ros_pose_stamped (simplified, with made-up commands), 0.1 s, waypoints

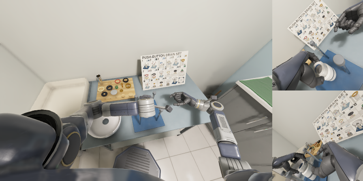R 477 -150 150, -42 90 -14, 90 43 0, 28, tips 15 17 124, 15 76 125, 7 44 74, -10 40 66, -22 39 59. L 400 10 126, 0 0 -100, -100 -8 0, 48, tips 15 -16 124, 24 -79 125, 6 -79 125, -10 -40 63, -21 -39 57. Base. Head 13 52. Camera 107 16 664, 60 14 -79, 23 -97 0
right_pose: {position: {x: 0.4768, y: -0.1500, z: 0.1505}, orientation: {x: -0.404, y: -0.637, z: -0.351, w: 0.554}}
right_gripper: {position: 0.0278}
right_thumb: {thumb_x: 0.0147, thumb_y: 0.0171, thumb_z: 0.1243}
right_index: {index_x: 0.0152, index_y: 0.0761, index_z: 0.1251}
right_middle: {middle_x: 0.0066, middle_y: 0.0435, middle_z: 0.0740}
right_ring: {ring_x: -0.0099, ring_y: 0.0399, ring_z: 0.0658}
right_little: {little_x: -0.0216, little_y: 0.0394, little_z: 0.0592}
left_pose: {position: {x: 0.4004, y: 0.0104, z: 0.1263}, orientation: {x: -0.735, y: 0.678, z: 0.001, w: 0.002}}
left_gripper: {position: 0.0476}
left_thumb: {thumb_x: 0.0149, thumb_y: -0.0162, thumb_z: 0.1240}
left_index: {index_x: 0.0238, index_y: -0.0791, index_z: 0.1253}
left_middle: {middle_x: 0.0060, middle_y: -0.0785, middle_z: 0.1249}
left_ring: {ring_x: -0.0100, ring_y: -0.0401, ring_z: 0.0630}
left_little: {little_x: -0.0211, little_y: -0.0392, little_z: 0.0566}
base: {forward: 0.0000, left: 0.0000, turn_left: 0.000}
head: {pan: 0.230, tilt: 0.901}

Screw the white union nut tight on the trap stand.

right_pose: {position: {x: 0.4769, y: -0.1505, z: 0.1503}, orientation: {x: -0.404, y: -0.638, z: -0.351, w: 0.554}}
right_gripper: {position: 0.0274}
right_thumb: {thumb_x: 0.0148, thumb_y: 0.0169, thumb_z: 0.1249}
right_index: {index_x: 0.0152, index_y: 0.0764, index_z: 0.1249}
right_middle: {middle_x: 0.0066, middle_y: 0.0435, middle_z: 0.0741}
right_ring: {ring_x: -0.0099, ring_y: 0.0408, ring_z: 0.0652}
right_little: {little_x: -0.0216, little_y: 0.0395, little_z: 0.0591}
left_pose: {position: {x: 0.4010, y: 0.0102, z: 0.1259}, orientation: {x: -0.502, y: 0.865, z: 0.004, w: -0.002}}
left_gripper: {position: 0.0331}
left_thumb: {thumb_x: 0.0160, thumb_y: -0.0273, thumb_z: 0.1231}
left_index: {index_x: 0.0231, index_y: -0.0739, index_z: 0.1253}
left_middle: {middle_x: 0.0059, middle_y: -0.0712, middle_z: 0.1240}
left_ring: {ring_x: -0.0099, ring_y: -0.0401, ring_z: 0.0596}
left_little: {little_x: -0.0202, little_y: -0.0402, little_z: 0.0547}
base: {forward: -0.0001, left: -0.0002, turn_left: 0.000}
head: {pan: 0.231, tilt: 0.894}
